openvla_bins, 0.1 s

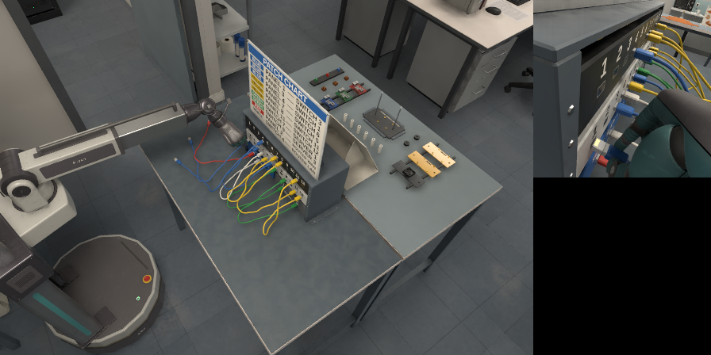R -99 -160 1698, 37 36 86, 57 64 -51, 0, tips 14 37 121, 16 62 122, 7 33 70, -8 28 64, -17 31 56. Base. Camera 1400, 0 -59 -80

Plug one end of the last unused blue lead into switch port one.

128 128 127 128 128 128 0 128 128 128 128 128 128 128 128 128 128 128 128 128 128 128 128 128 128
